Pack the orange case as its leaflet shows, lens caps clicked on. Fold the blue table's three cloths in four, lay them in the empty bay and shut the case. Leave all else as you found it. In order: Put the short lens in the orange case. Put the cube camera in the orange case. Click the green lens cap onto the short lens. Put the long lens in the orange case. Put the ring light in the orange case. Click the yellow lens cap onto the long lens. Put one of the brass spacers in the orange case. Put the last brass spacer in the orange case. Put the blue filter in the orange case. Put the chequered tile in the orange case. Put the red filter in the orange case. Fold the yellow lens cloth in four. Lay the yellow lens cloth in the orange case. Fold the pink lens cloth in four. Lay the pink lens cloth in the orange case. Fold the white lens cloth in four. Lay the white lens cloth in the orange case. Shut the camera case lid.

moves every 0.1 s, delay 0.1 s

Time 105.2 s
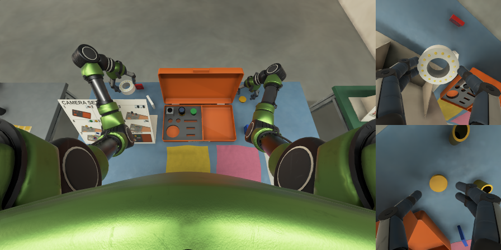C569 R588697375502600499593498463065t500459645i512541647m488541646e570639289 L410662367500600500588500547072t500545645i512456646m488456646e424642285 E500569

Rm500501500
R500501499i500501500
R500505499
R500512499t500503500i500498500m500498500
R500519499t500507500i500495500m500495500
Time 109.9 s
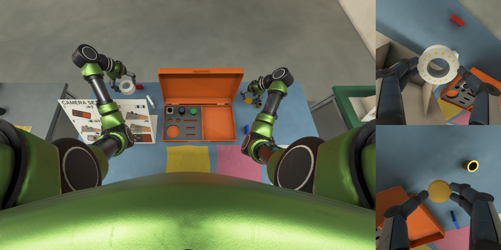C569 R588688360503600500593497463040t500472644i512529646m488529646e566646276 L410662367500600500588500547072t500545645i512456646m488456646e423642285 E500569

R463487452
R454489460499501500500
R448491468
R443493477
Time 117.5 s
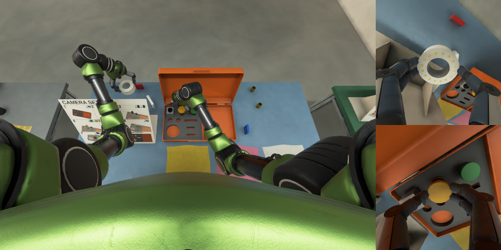C569 R485694348504600499591496459039t500473644i512529646m488529646e539650266 L411662368500600500588500547072t500545645i512456646m488456646e424642286 E500569

R501508498
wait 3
R501506498
hold
R502504498
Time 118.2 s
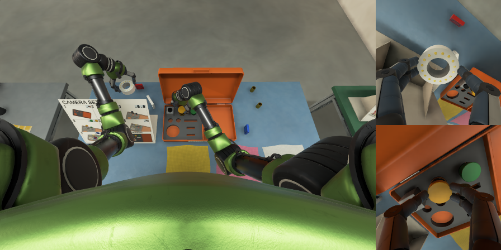C569 R485694349504600499591496459039t500473644i512529646m488529646e539650266 L411662368500600500588500547072t500545645i512456646m488456646e424642286 E500569

R502502498
R501501498
R501500498
R501498498
R501497498
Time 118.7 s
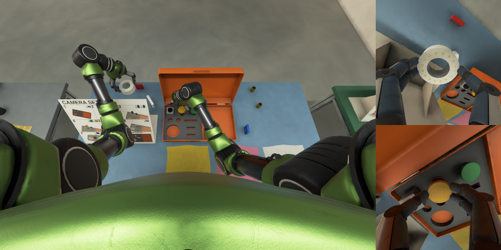C569 R486694348504600498591496459039t500473644i512529646m488529646e539650266 L411662368500600500588500547072t500545645i512456646m488456646e424642286 E500569

R501496499
R501494499
R501494499
R501494499
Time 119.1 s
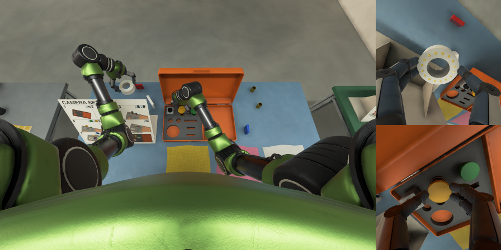C569 R486693348504600498591496459039t500473644i512529646m488529646e539650265 L411662367500600500588500547072t500545645i512456646m488456646e424642285 E500569

hold
hold
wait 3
R501500499
R501501499
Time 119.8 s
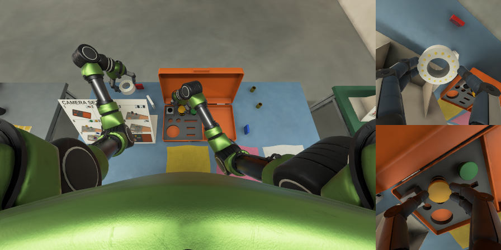C569 R486692348504600498591496459039t500473644i512529646m488529646e539650266 L411662367500600500588500547072t500545645i512456646m488456646e424642285 E500569

R501503499
R501503499
R501503499
R501502499
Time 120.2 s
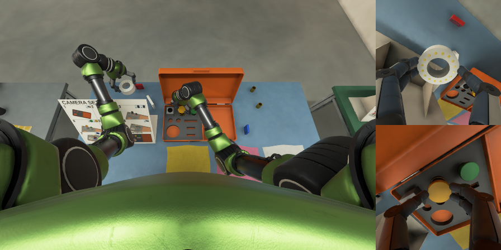C569 R486693348504600498591496459039t500473644i512529646m488529646e539650266 L411662367500600500588500547072t500545645i512456646m488456646e424642285 E500569

R501502499
hold
hold
hold
hold
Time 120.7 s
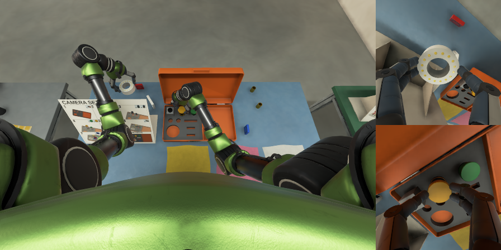C569 R486694348504600498591496459039t500473644i512529646m488529646e539650266 L411662367500600500588500547072t500545645i512456646m488456646e424642285 E500569

hold
R501501499
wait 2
Rt500517495i500483495m500484496
Rt500506499i500494499m500495499
Rt500499500i500501500m500501500
Rt500498500i500502500m500502500
Rt500497500i500503500m500503500
Rt500497500i500504500m500504500
Rt500493500i500506500m500506500
Rt500494501i500504500m500504500
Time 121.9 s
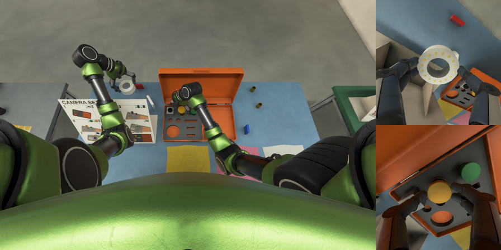C569 R486694348504600498591496459047t500469644i512533646m488533646e539650266 L411662367500600500588500547072t500545645i512456646m488456646e424642285 E500569

Rt500495501
Rm500501501
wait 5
R501498499
hold
hold
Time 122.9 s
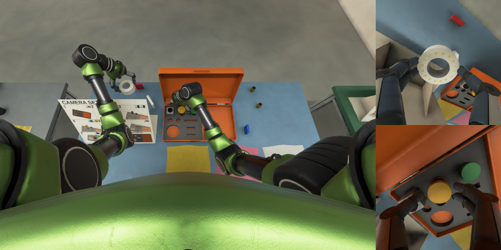C569 R486694348504600498591496459057t500463645i512536646m488537647e539650266 L411662367500600500588500547072t500545645i512456646m488456646e424642285 E500569

hold
hold
R501495499
R502489498
R508481497
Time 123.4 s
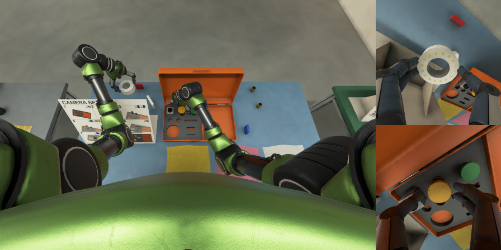C569 R486693348504600498591496459057t500463645i512536646m488537647e539650266 L411662367500600500588500547072t500545645i512456646m488456646e424642285 E500569

R517475495
R535477491500499501500
R551482486
R563487483501498501500
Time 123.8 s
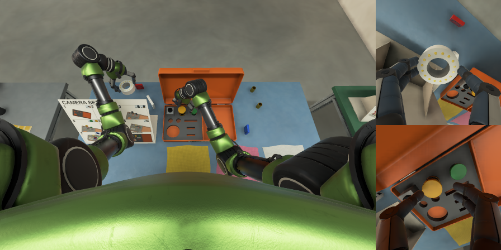C569 R492687346503600498591497460057t500463645i512536646m488537647e541650264 L411662367500600500588500547072t500545645i512456646m488456646e424642285 E500569

R567490482501498501500
R569491483501498501500
R569492483
R570493486500499501500
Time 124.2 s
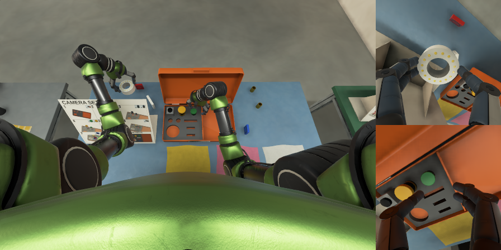C569 R512684342501600500592499461057t500463645i512536646m488537647e547652256 L411662367500600500588500547072t500545645i512456646m488456646e424642285 E500569

R570494489500500501500t500501501i500500501m500499500
R570497494500501500500t500500501
R571499498500502500500
R571502502500503499500t500501500i500499500m500499500
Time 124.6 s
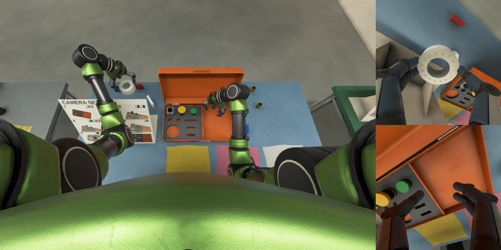C569 R534682339500600500592500461057t500463646i512537647m488537647e550653250 L411662367500600500588500547072t500545645i512456646m488456646e424642286 E500569

R571503505500504499500
R571504506500504499500t500504499i500497499m500497499
R571504507500504499500t500502500i500498500m500498500
R571503508500504499500t500504500i500497500m500497500
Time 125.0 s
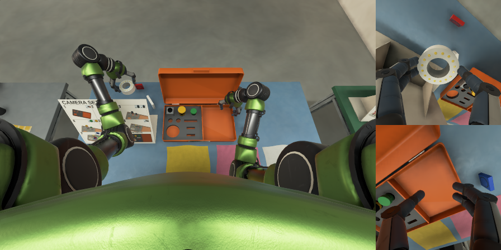C569 R555683340500600500591500458053t500465645i512535646m488535646e552653252 L411662367500600500588500547072t500545645i512456646m488456646e424642286 E500569

R571504510500505499500t500501500i500500501m500500501
R569504515500507499500i500499500m500499500
R566505522500509500500m500499500
R560505532500511500500
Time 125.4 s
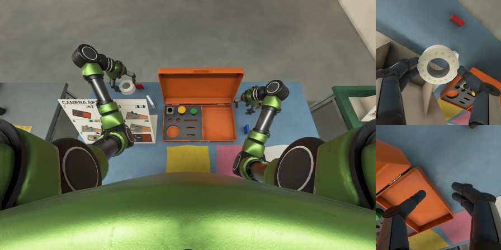C569 R577684344500600500588500453050t500467645i512534647m488534647e557652259 L410662367500600500588500547072t500545645i512456646m488456646e424642285 E500569

R554506541500513499500
R546507550500515499500
R539507556500517499500t500501500i500499500m500499500
R533507560501519499500t500501500
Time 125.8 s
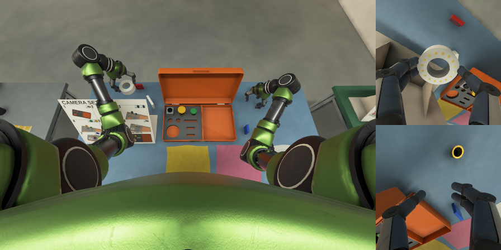C569 R594687357500600499581500441050t500466645i512533647m488533647e565648271 L410662367500600500588500547072t500545645i512456646m488456646e423642285 E500569

R529506563501519499500t500501500
R526506564501520499500t500499500
R525507563501519499500
R521510557501516499500
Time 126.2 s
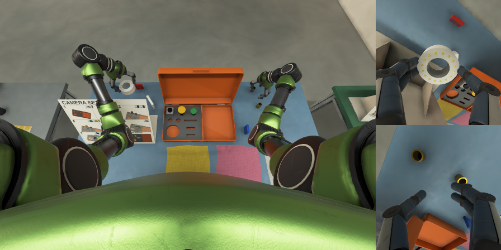C569 R604690379500600499565499424049t500466645i512533647m488532647e575637290 L410662367500600500588500547072t500545645i512456646m488456646e423642285 E500569

R516513548501512499500
R509514534
R504513522
hold
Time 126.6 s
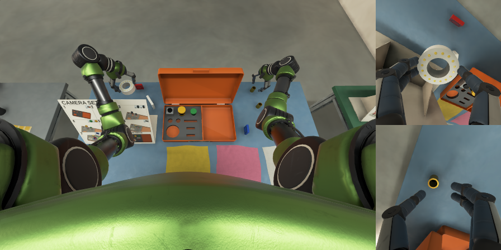C569 R609694392500600499557499418049t500466645i512533647m488532647e580627301 L410662367500600500588500547072t500545645i512456646m488456646e423642285 E500569

R499504505
hold
hold
hold
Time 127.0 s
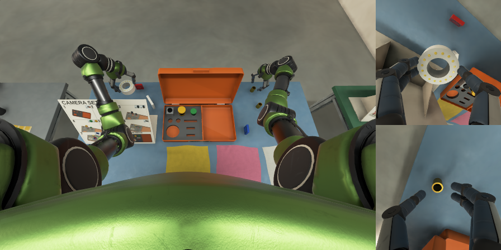C569 R608695393500600500556499417049t500466645i512533647m488532647e580626302 L410662367500600500588500547072t500545645i512456646m488456646e423642285 E500569

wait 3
R499498498
hold
hold
R499499498
hold
hold
R499502499500501500500t500501500m500499500
R498507499t500504499i500497499m500497499
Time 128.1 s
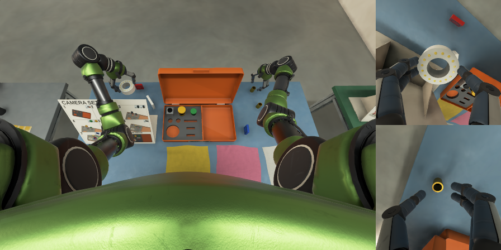C569 R608695393501600500556499417049t500466645i512533647m488532647e580627302 L410662367500600500588500547072t500545645i512456646m488456646e423642285 E500569

R497512500t500503500i500497500m500498500
R497516500499501500500t500503500i500497500m500497500
R498516500t500501500m500499500
R499514499t500504500i500497500m500497500
